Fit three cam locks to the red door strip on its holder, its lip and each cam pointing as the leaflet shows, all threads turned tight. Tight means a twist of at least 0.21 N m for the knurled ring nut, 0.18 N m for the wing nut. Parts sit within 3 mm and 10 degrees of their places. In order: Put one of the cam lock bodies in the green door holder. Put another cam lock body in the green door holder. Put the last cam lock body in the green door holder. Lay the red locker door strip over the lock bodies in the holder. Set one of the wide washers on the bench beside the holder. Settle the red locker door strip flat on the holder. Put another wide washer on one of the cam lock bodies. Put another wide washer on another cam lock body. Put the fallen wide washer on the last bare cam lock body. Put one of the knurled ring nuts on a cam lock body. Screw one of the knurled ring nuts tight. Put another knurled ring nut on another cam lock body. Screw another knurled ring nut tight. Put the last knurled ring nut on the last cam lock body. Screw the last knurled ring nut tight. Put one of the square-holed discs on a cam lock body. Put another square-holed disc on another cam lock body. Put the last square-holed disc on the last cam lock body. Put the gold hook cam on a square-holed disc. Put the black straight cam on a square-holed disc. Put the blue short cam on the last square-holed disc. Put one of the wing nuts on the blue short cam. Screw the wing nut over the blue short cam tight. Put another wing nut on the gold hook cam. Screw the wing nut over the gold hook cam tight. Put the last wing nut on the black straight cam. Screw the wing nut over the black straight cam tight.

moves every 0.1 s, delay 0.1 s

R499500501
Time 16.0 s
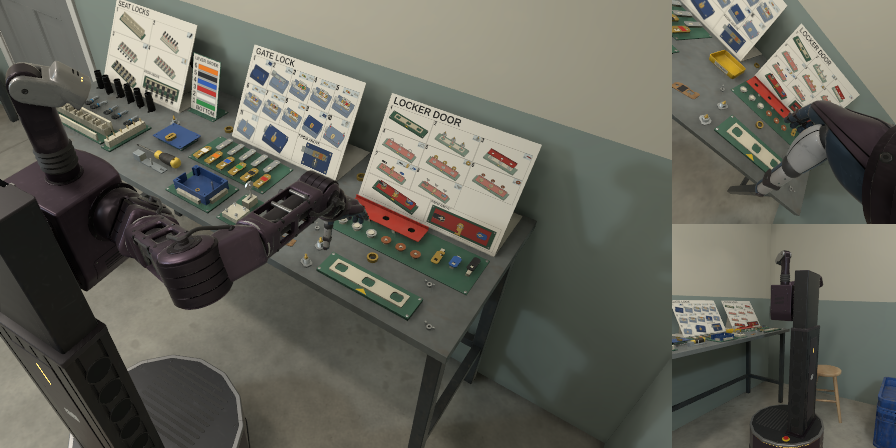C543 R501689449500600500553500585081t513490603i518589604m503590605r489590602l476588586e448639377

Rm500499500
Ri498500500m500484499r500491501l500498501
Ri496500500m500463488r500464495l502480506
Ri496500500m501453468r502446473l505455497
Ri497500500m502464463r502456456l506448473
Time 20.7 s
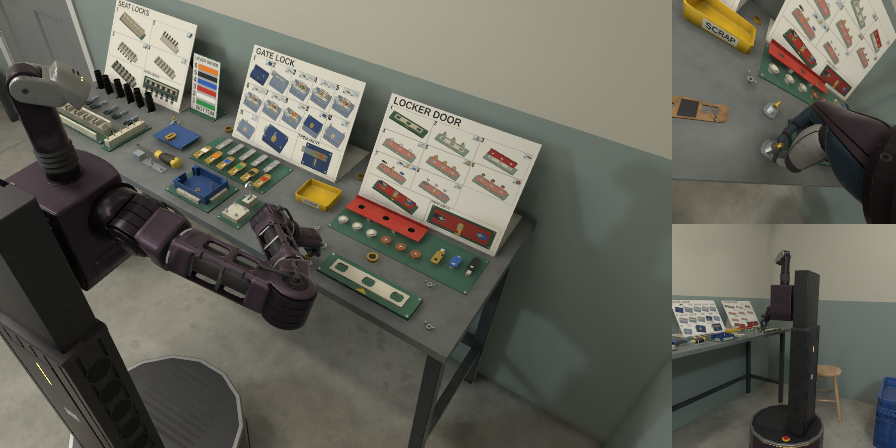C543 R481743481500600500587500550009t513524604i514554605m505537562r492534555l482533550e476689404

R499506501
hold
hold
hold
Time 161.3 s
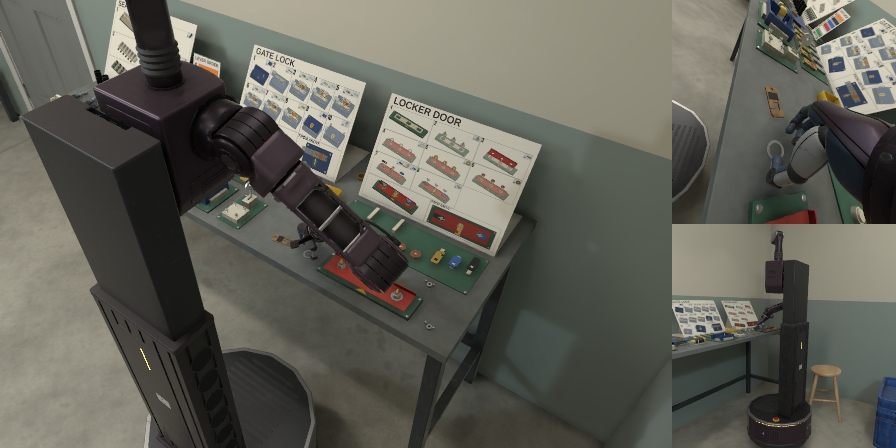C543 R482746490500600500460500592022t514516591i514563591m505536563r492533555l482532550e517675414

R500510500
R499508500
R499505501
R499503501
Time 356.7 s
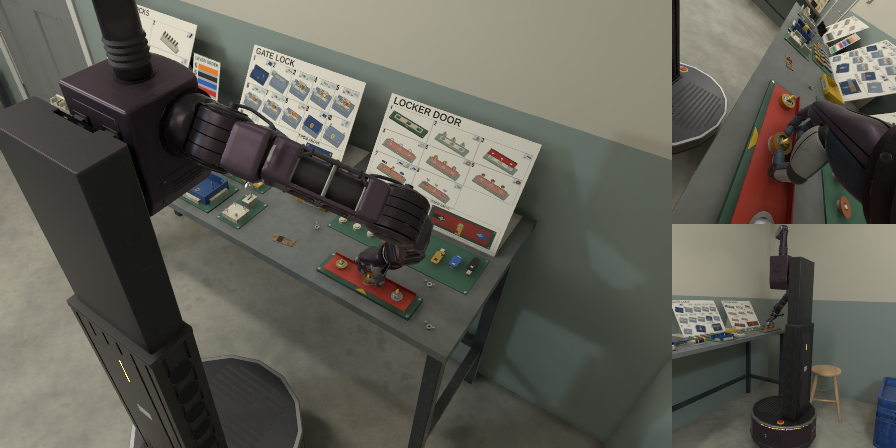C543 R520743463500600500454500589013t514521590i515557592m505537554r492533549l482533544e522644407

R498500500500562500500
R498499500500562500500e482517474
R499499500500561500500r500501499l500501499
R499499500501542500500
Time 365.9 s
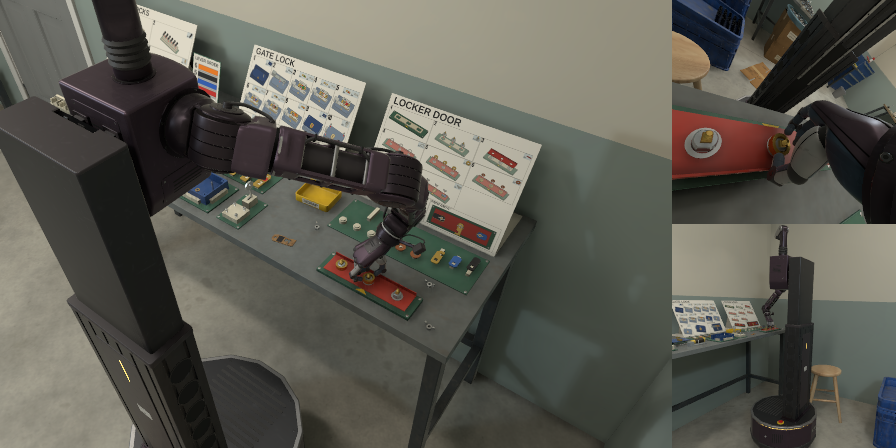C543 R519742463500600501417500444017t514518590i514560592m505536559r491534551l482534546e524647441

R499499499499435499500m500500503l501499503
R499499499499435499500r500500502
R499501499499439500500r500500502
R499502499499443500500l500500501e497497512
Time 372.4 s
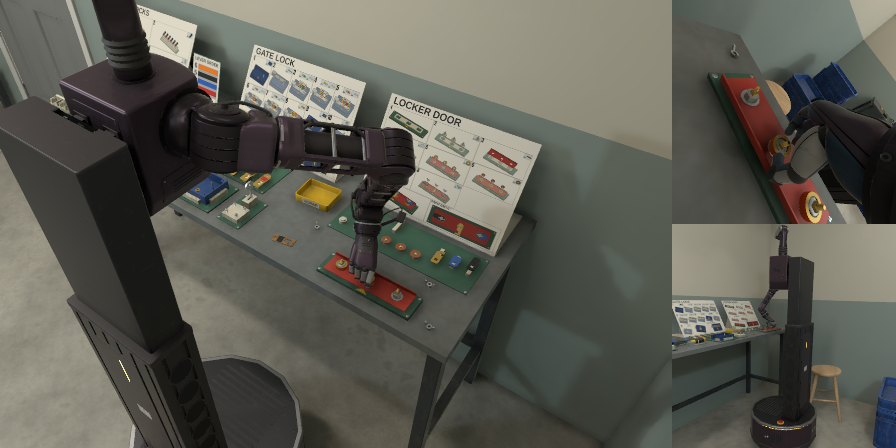C543 R519743462500600500505500400017t514519591i514560591m505536562r491533555l482533550e523643452

R498500500500488499500
hold
hold
R499500500500505500500t500502499i500498500
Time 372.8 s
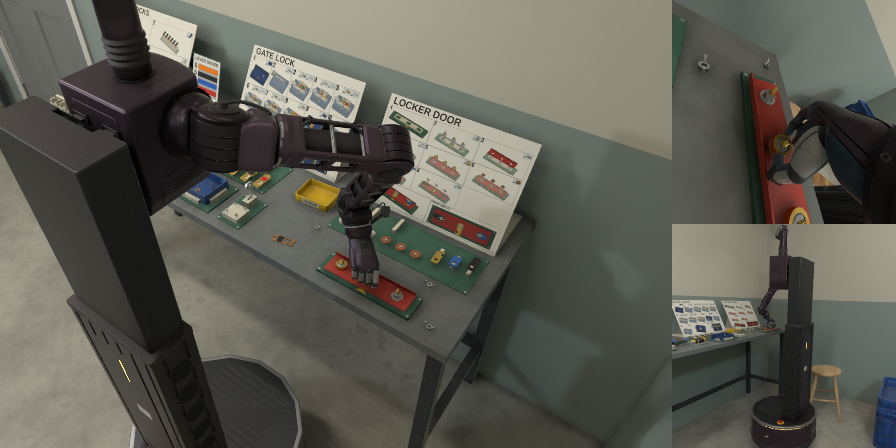C543 R519743462500600500523500403017t514518591i514560591m505536562r491533555l482533550e523643453

R499500501500513500500t501505499i501495500
R498500501500532500500t501505500
R498500500500550500500t500501500i500499500
R499500500500561500500t500502499i500497498m500500499r500501499l500500499
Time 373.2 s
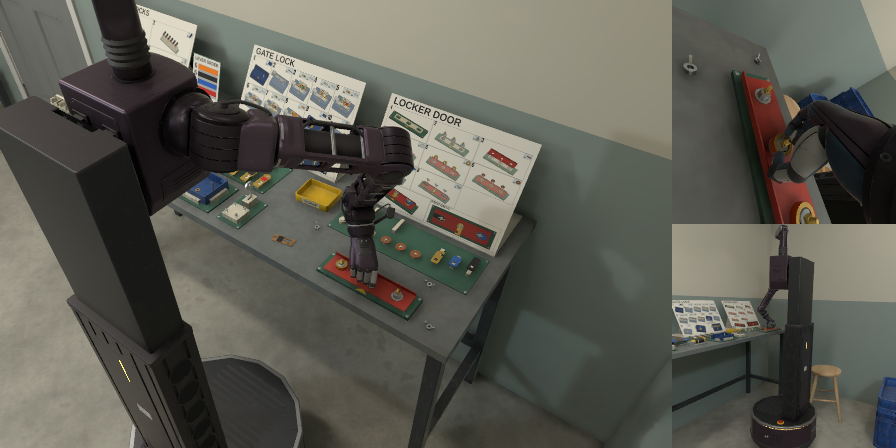C543 R518743462500600500494500400014t514521591i515558592m505536562r491533555l482533550e523645450

R500500501500563500500t501505498i501495498m500500497r500500498l500500498
R500500501501563500500t501506498i501494498r500500497l501500498
R499500501501564500500t501507498i501493498m500500497l501500498
R500500500500563500500m500500497r500500498l501500498
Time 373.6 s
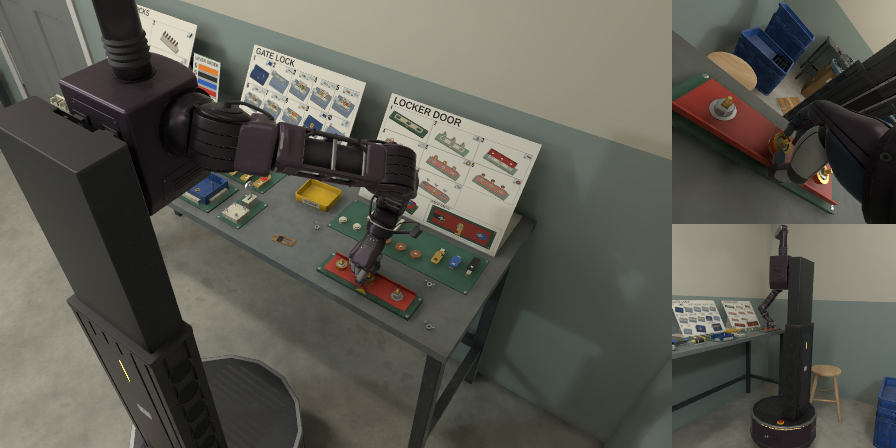C543 R519743463500600500420500440013t514521590i515557591m505536559r491533553l482533548e524648439

R500500500500564500500t501507498r500500498
R500501500501563500500m500500497r500500498l500500498
R500501500501563500500r500500498
R500500500500563500500
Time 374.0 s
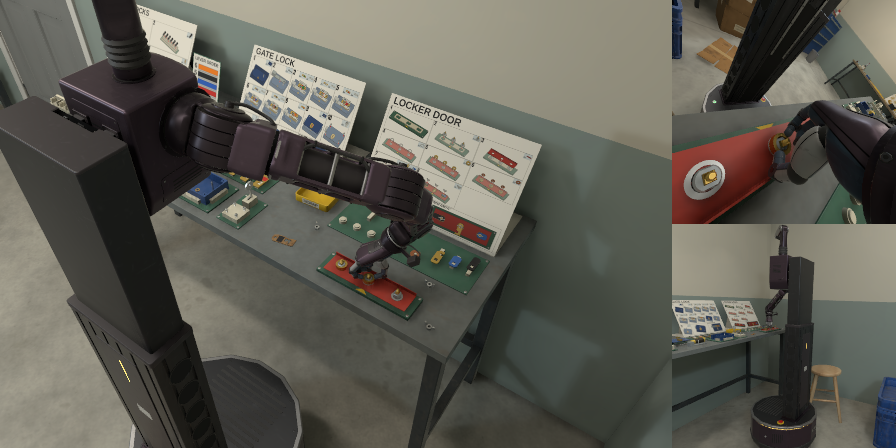C543 R519743463500600500403500523013t514521590i514557591m506537556r491533551l482533546e524647423

R500500500500563500500m500500498r500501498l500501498
R499500500501564500500
R499500500501564500500
R499501500500562500500m500501499r500501499l500501499
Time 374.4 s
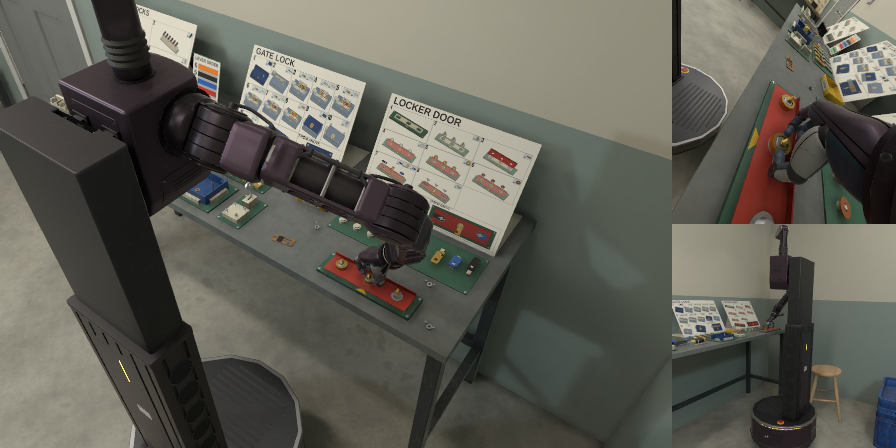C543 R519743463500600500455499589013t514521590i514557591m506537554r492534549l482534544e521644407

R499501500499561500500
R499501500499562500500
R499500500500560500500e484520485
R499500500501542499500r500501499
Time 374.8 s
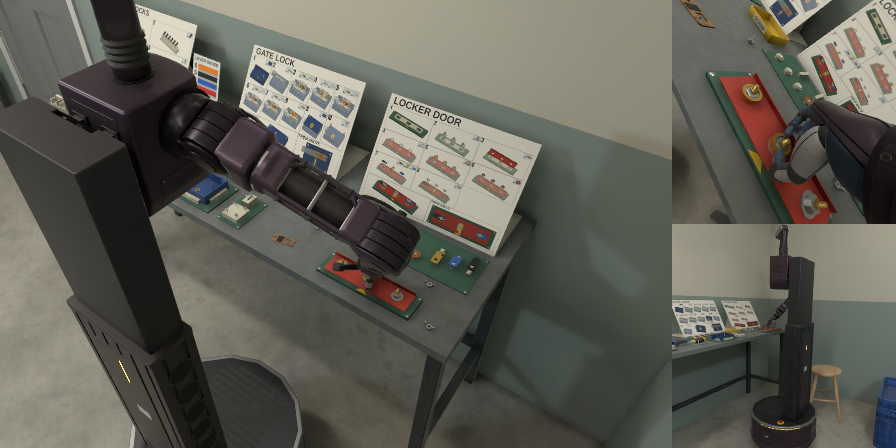C543 R519743462499600499537501593014t514521590i514557591m506538553r492535548l482535543e515649397

hold
R499501501500504499500
hold
hold
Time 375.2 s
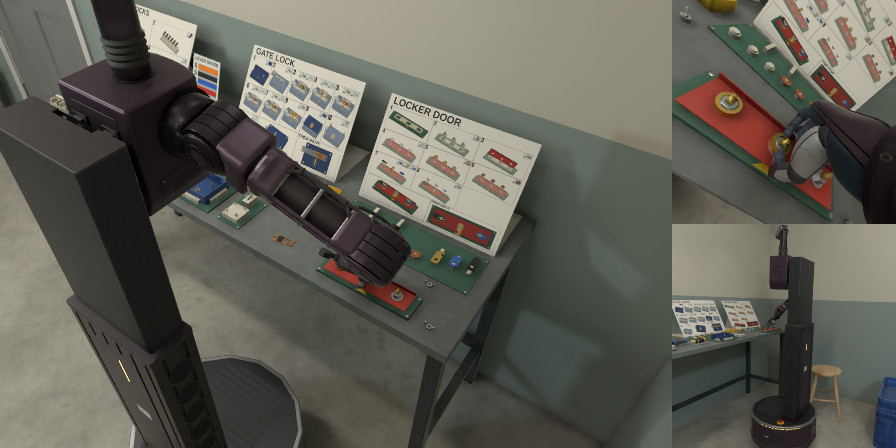C543 R519743462500600500560500580014t514521590i514557592m506538553r492536547l482535543e514651397

R499500501500495500500t501504499i501496498
R500499502500487500500t500501500i500499500
R499499502500468500500t500498500i500502500
R499499502500450500500t499497500i500503500
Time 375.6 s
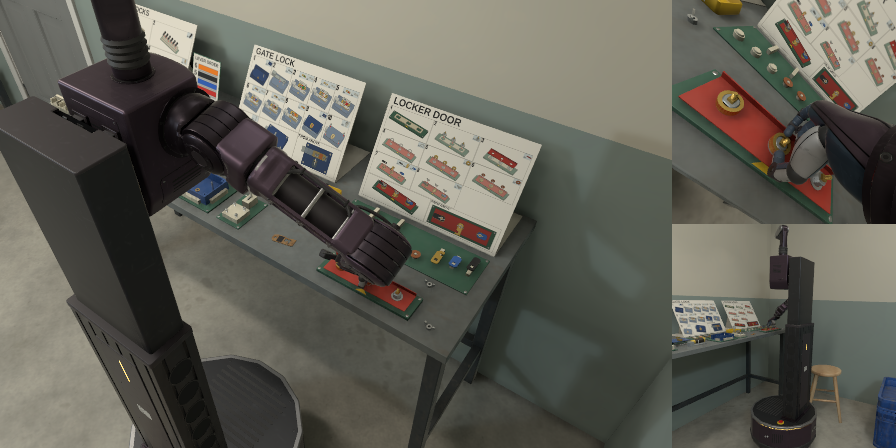C543 R519743462500600500550500586014t515521591i514557592m506538553r492536547l482535543e515649397

R499499502500445500500
R500498503500449500500i500501500
R500498502500451500500m500499504r500499503l500500502
R499499501500445500500m500499506l501498504e513495534
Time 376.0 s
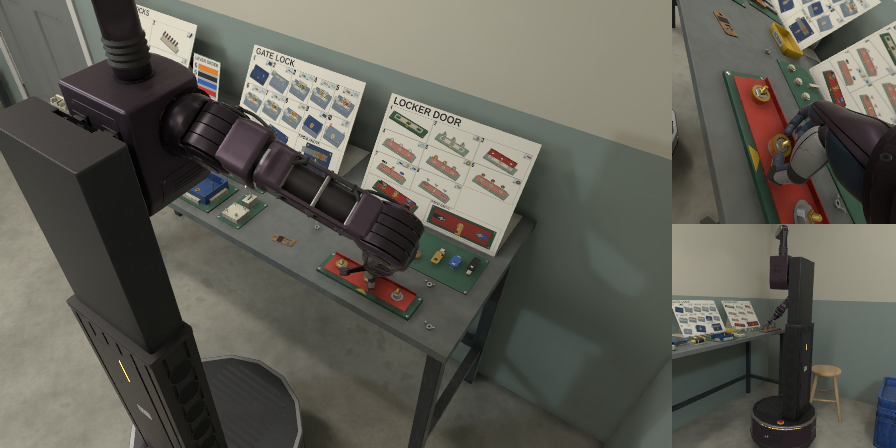C543 R519743463501600501482499598018t514518590i514560592m506537553r492536547l482535543e522643406

R498500500499438500500t500501500
R498500499498435500500m500500504r500500502l500500502
R499499499498435500500l500500501
R499499500499436500500m500500502r500500502l500500501
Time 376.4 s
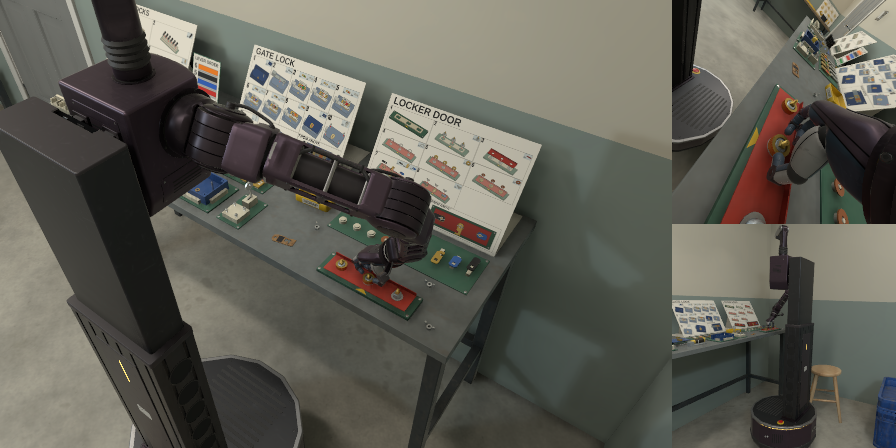C543 R519743463500600501415500553017t514519590i514560592m506536560r492535551l482534547e525645421

R498499500499436500500m500500502l500500501
R498500500499435500500r500500502l500500501
R498500499499434499500l500500501
R499499499499435499500t500499500r500500502l500500501e496497540
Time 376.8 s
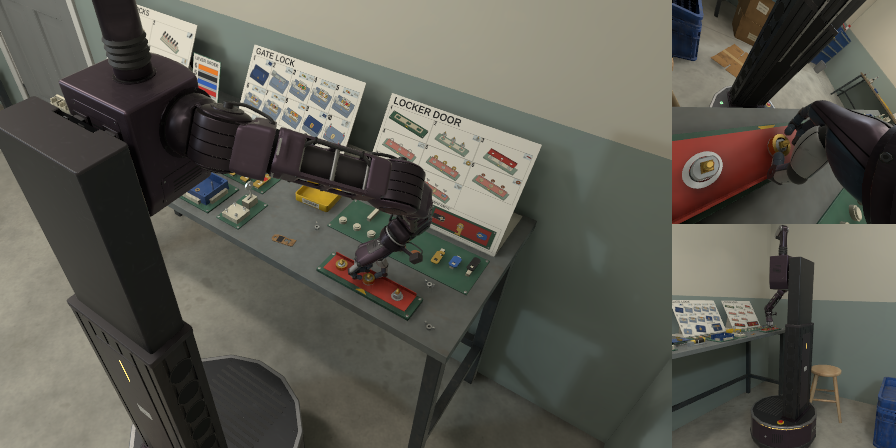C543 R519743463499600501405500468017t514519590i514560592m505536562r492535553l482534548e524647438

R499499499499435499500
R499499500499435500500l500500501
R499500499499436500500r500499501
R499501499500439500500
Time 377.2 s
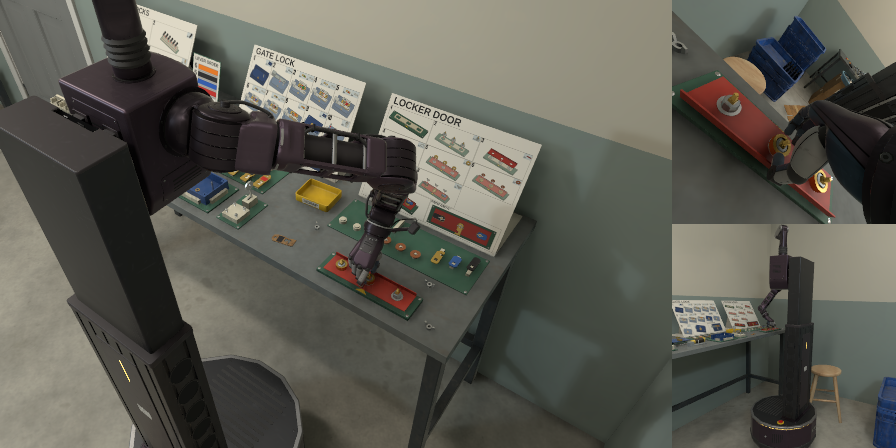C543 R519743462499600500464500407017t514518590i514560592m505536562r492535555l482534549e523644450

R499502500500448499500l501499501e498498510
R498501501500469499500
hold
R499499500500498500500
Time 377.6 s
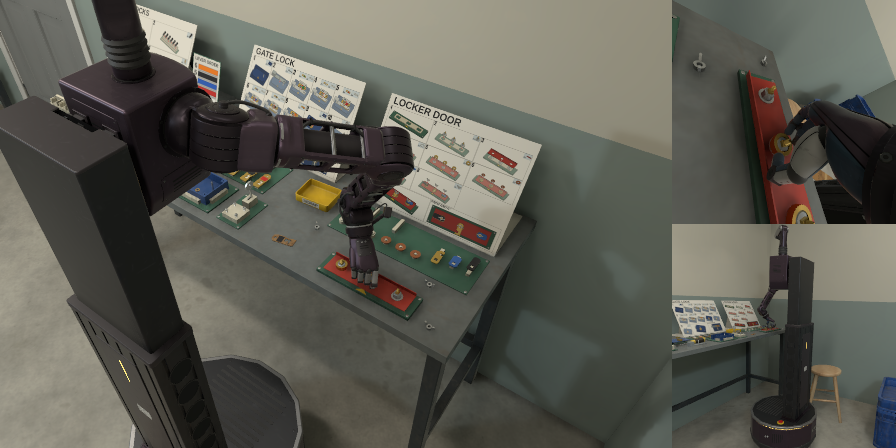C543 R519743462500600500522500402017t514518590i514560592m505536562r492534555l482533550e523644453

hold
Rt500502500i500498500
R499500500500504500500t500505500i500495500
R499500500500509500500
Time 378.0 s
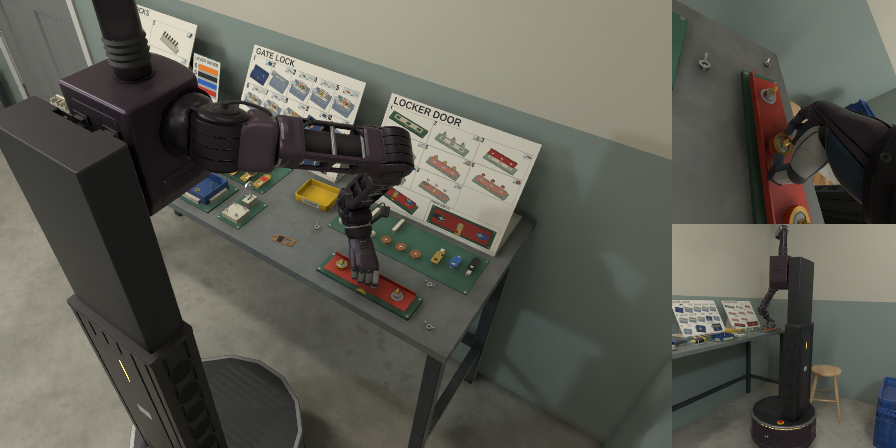C543 R519743462500600500523500403016t514519590i514559592m505536562r492534555l482533550e523644453

R499500500500526500500t500501500i500499500
R499500500500545500500t501503499i501496498r500500499l500500499
R499500500500558500500t501507497i501492496m500500497r500500497l500500498
R499500501500562500500t502510497i502490496
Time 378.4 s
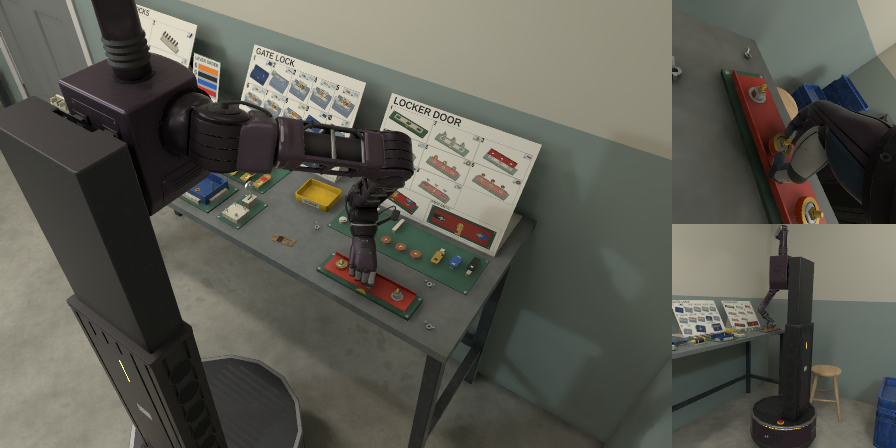C543 R518743462500600500479500402014t513521590i514557591m505536562r492534555l482533550e523646448

R499500501500564500500l501500498
R499500501500564500500t502511497i502490496m500500497r500500498l501500498
R500500501500563500500r500500498
R500500500500563500500m500500497r500500498l500500498e503499464
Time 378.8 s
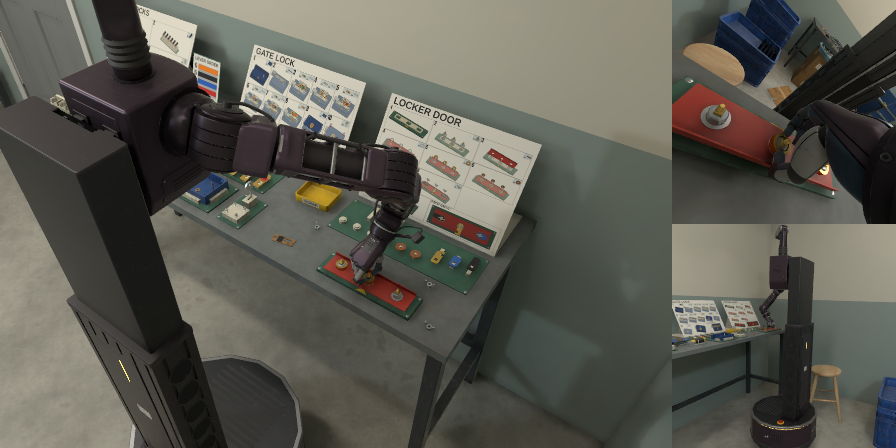C543 R519743463500600500412500453013t514521590i515557591m506537558r492533552l483533547e524648437

R500500500500564500500m500500497r500500498l500500498
R500500500501564500500
R500500500501563500500m500500498r500500498l500501498
R500500500501564500500
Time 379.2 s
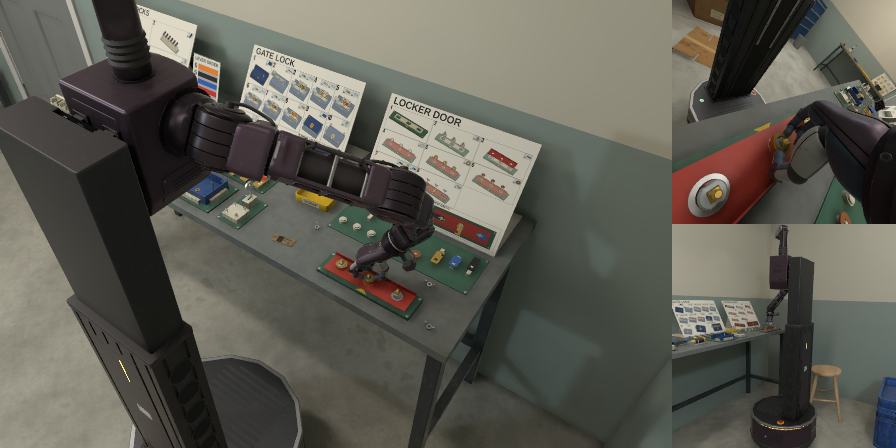C543 R519743463500600500407500537013t514521591i515557591m506537555r492533550l482533545e524646420

R500500500500563500500
R499500500500563500500m500501499r500501499l500501499
R499500500501561500500
R499500499500558500500
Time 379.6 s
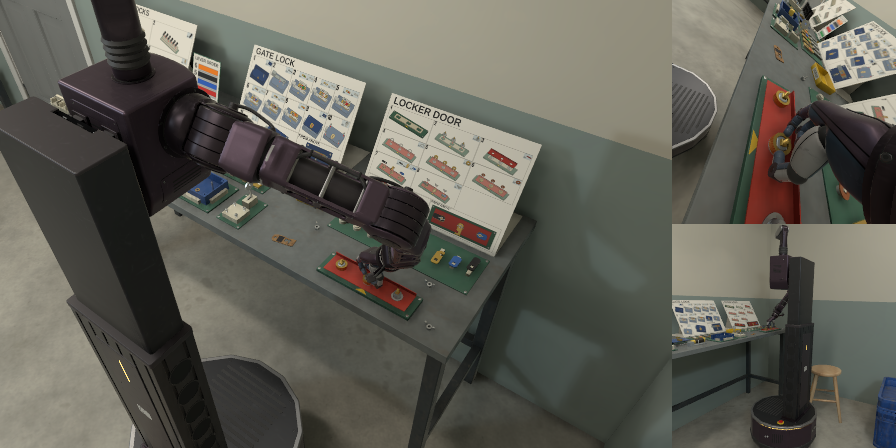C543 R519743463500600500469500595013t514521591i515557591m506537553r492534548l482534544e521644405

R499500500500557500500e482515471
R499500500500560500500t502511496r499501499l500501499
R499500500501552500500
R499500500501529500500
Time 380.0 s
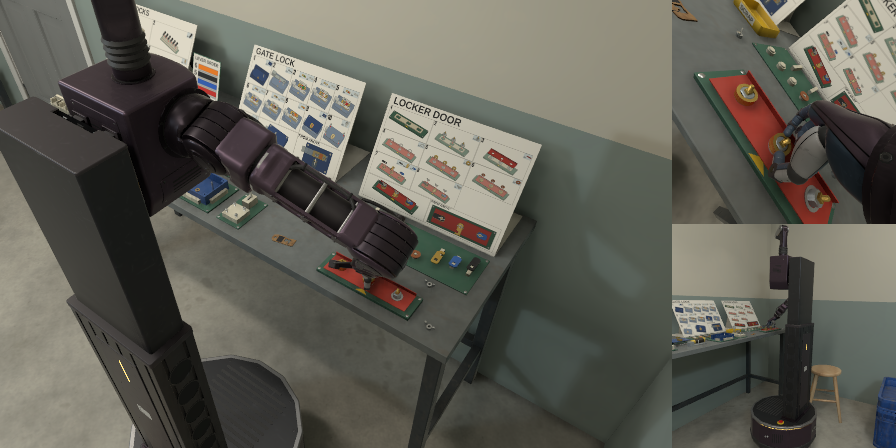C543 R520743462500600500546500589013t514521591i515557592m506538553r492535547l482535543e514650397

R499500501500510499500
hold
R499500501500500500500
hold
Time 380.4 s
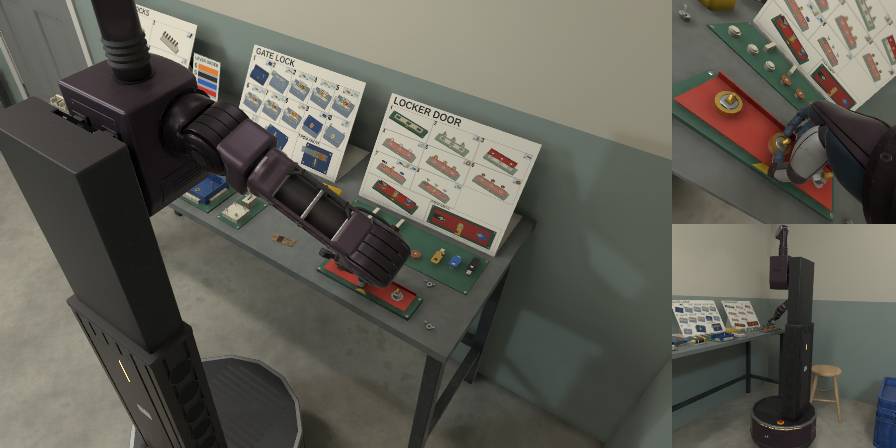C543 R520743462500600500560500580013t514521591i515557592m506538553r491535547l482535543e514651397

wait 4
R499501502
hold
hold
R499500502500495500500t501506498i501494498r500501500
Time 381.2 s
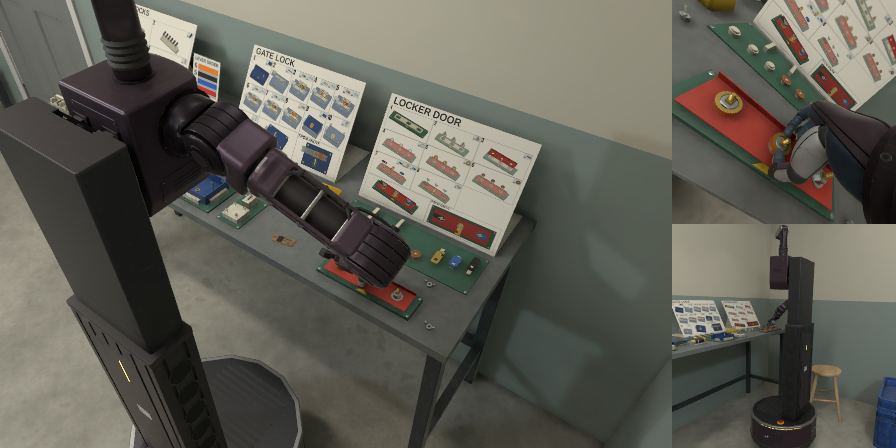C543 R520743462500600500560500580013t514521591i515557592m506538553r491535547l482535543e514652397

R499498502500487500500t500501500i500499500r500501500
R499498503500468500500t500498500i500502500r500499500
R499499503500451500500t500497500i500503500r500499500
R500499502500445500500
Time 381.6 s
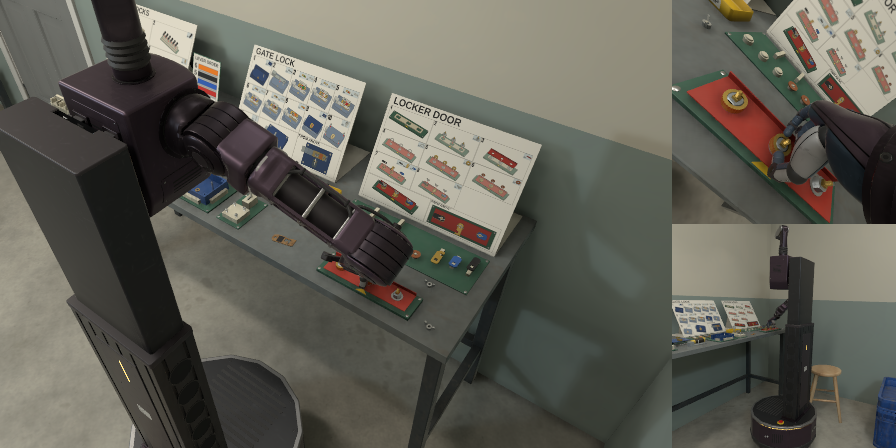C543 R519743463500600500534500594015t515520591i515558592m506538553r491535547l482535542e516648398

R501498502501449500500t499499500
R501498501500451500500e516488532
R500499501500446500500
R499500500499440500500
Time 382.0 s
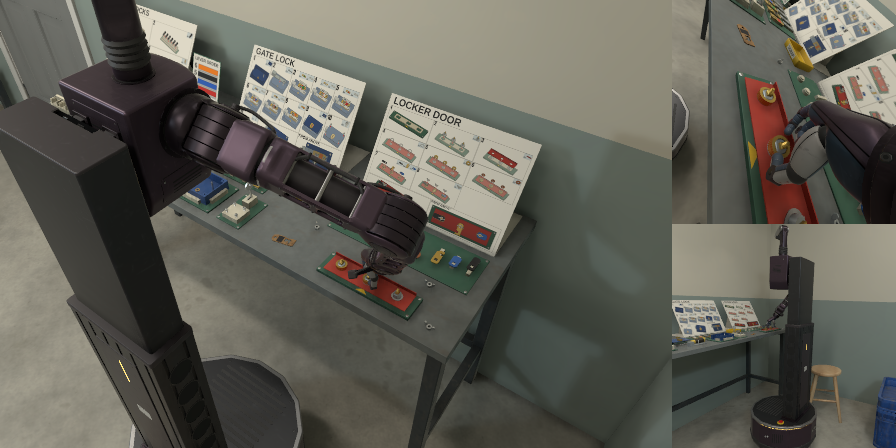C543 R519743463500600501464499593018t515518591i515560592m506538553r491535547l482535542e523643409

R499501500499436500500
R499500500498435499500
R499500500499435499500e503506549
R499499500499436500500m500499504r500500503l500499501
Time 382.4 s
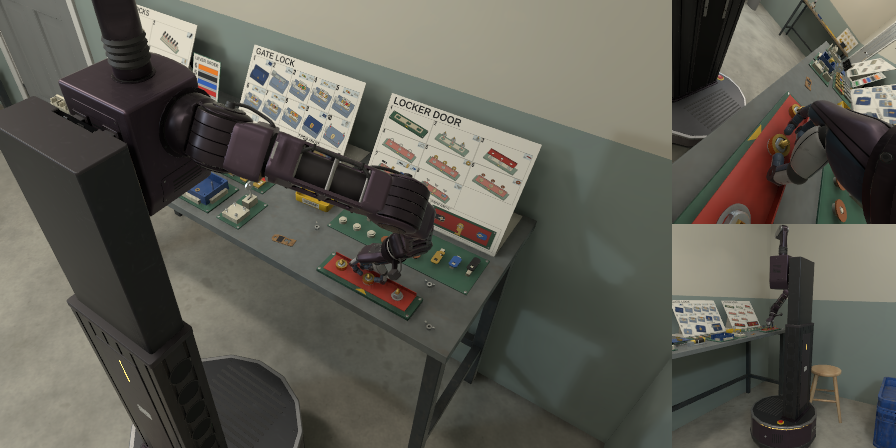C543 R519743463500600501406500533018t514518591i515560592m506538553r491535547l482535542e525646426

R499499500499435500500i499500500m500500505r500499503l500498504
R498499500499435499500m500500505r500499506l500499503
R498500499499436499500m500500505l501499505
R499500499499436499500m500499504
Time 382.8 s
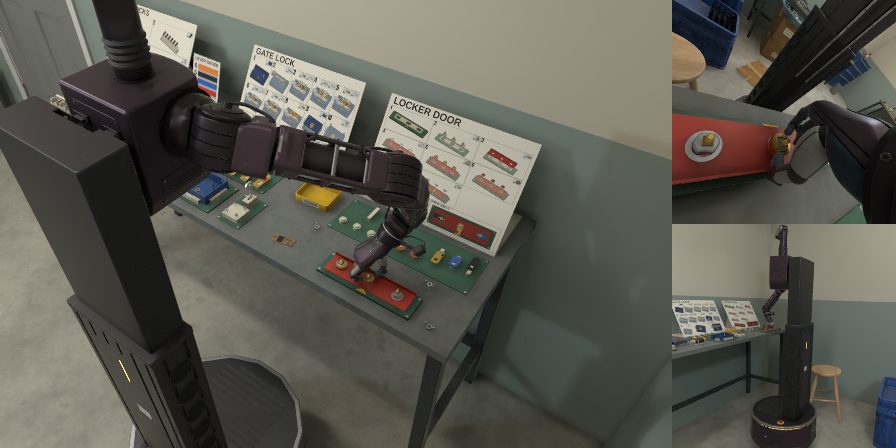C543 R518743463499600501415500448018t514518591i514560592m506537558r492533552l481534546e524646442

R499500499499435499500m500500503r500500502l501499503e495492533
R499500500499436499500r500500502
R499501500500439500500m500500501l500500501e497496517
R499501500500448500500l500500501
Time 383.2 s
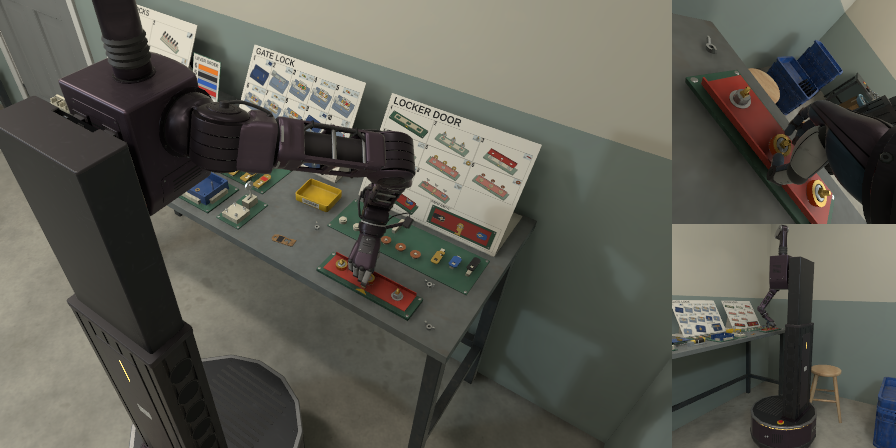C543 R519743463500600500496500400018t514518591i514560592m506537562r492533555l482533549e523643452

R499501500500470500500
R499500501500489499500
hold
hold
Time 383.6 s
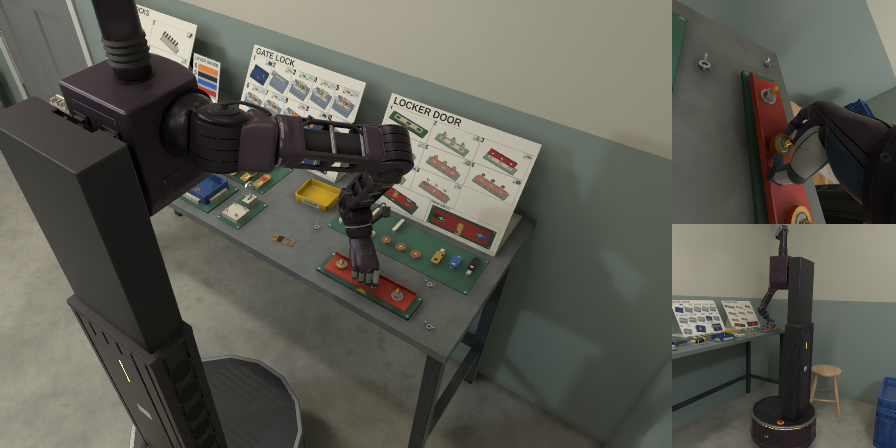C543 R519743463500600500523500403017t514518591i514560592m506536562r492533555l482533550e522643454

hold
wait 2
R498499499
hold
R499499499
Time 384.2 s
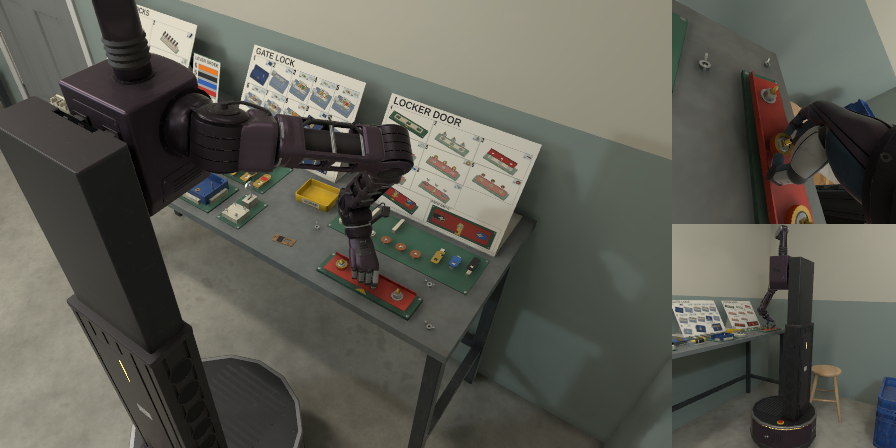C543 R518743462500600500522500403017t514518591i514560592m506536562r492533555l482533550e522643454

hold
hold
R499500500500505500500t500503500i500497500
R499500500500513500500t501505500i501495500
R499500500500531500500i501495500
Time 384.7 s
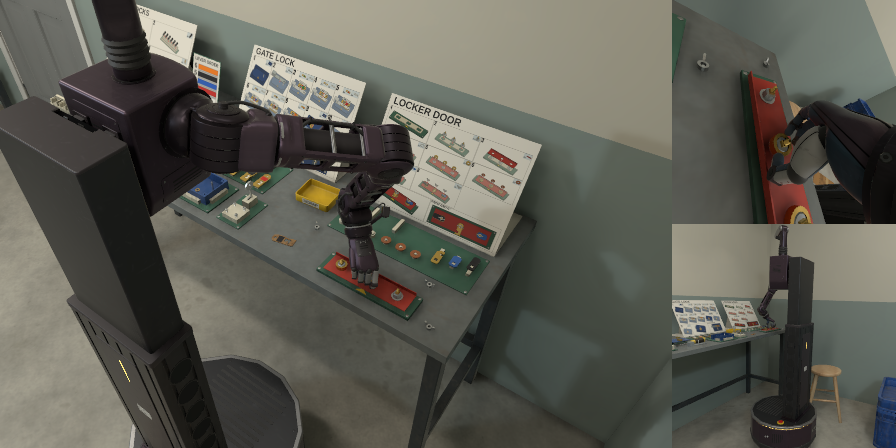C543 R519743462500600500518500402016t514519591i514559592m506536562r492533555l482533550e522644453

R499500500500550500500t500500499i500499499
R499500500500560500500t500503498i500496498m500500499r500500499l500500499
R499500501500562500500t501508497i501492496m500500497r500500498l500500498
R499500501500563500500t502510497i502490496r500500497l501500498
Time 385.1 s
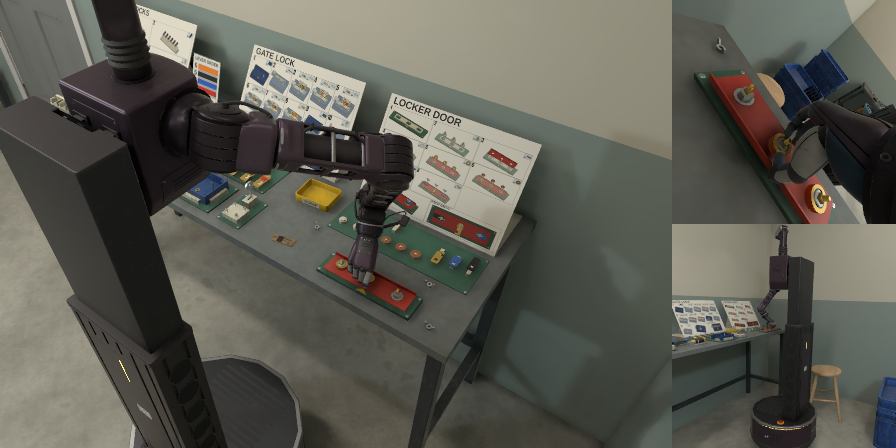C543 R518743463500600500453500412014t513520590i514557591m506537562r492533555l482533549e523647446

R500500501500564500500m500500497l501500498
R500500500501564500500t502510497i502490496m500500497r500500498l501500498
R500500500501563500500r500500498l500500498
R500500500500563500500m500500497r500500498l500500498
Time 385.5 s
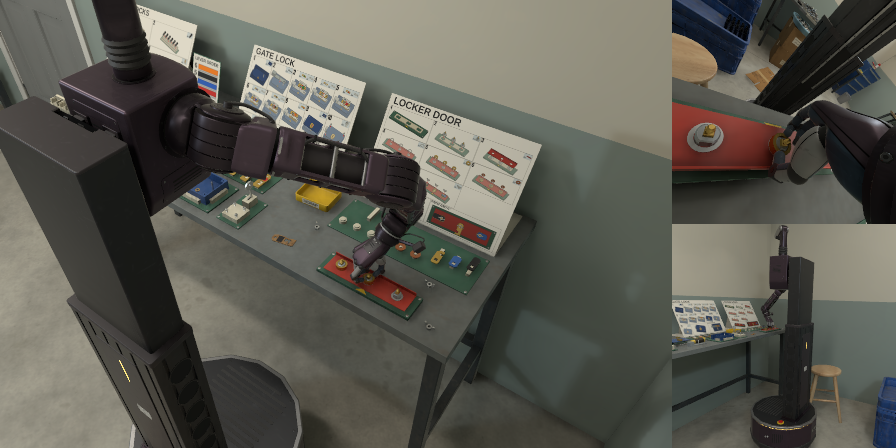C543 R519743463500600500401500490013t514521590i515557591m506537557r492533552l483533546e524648432

R500500500500564500500e500493457
R500500499501563500500m500500497r500500498l500501498
R499500499501563500500
R499500499500564500500
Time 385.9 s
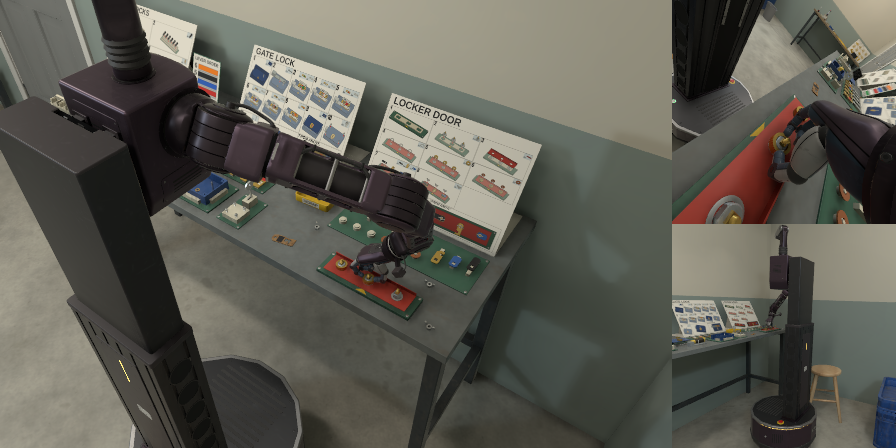C543 R519743463500600500421500562013t514521590i515557592m506537555r492533550l482533545e523645415

R499500500500563500500m500501499r500501499l500501499
R498500500501559500500
R498500499500555500500
R498500499500556500500e481516472
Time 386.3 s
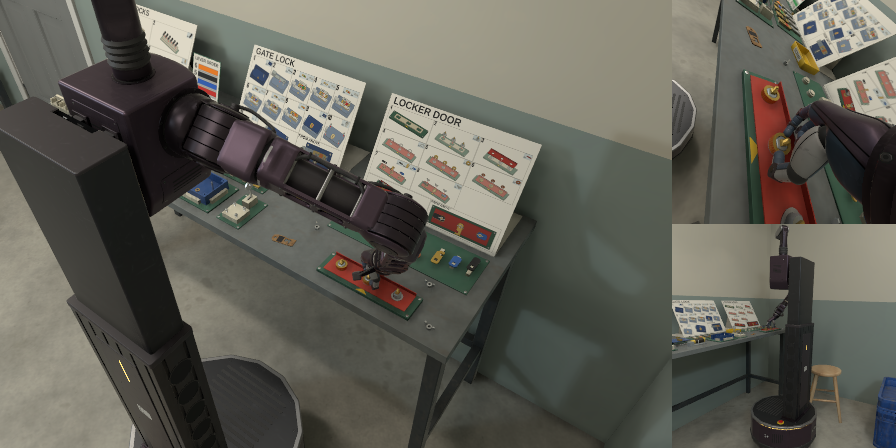C543 R520743463500600500494500600013t514521591i515557592m506537553r492534548l482535544e518646401

R498500500500559500500m500500499r500501499l500501499
R498500500501547500500
R498500500501524500500
R498500501500507499500
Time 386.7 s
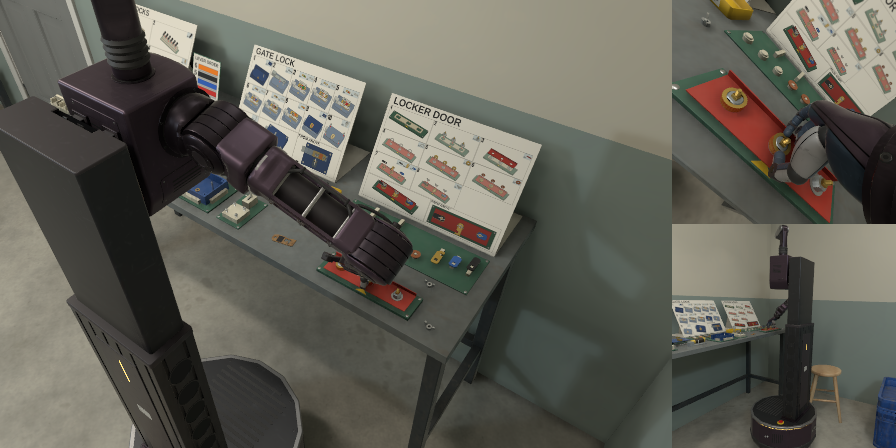C543 R520743462500600500558500581013t514521591i515557592m506538552r492535548l482535543e514651397

Rt502510496i501489495r499501499
R499500501500500500500
hold
R499500501
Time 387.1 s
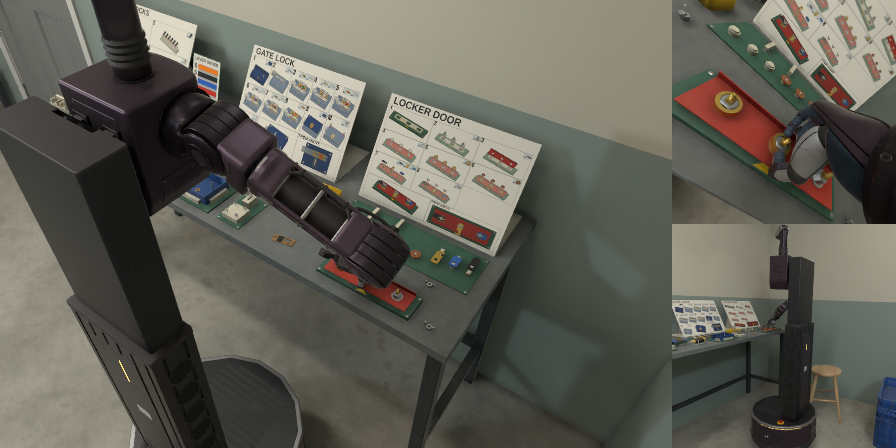C543 R519743462500600500560500580013t514521591i514557592m506538552r491536547l482536543e514651397

hold
hold
R499500502
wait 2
R499499502500495500500t501507498i501492497
R499498502500487500500t500502499i500498499
R499498503500470500500t500499500i500501500
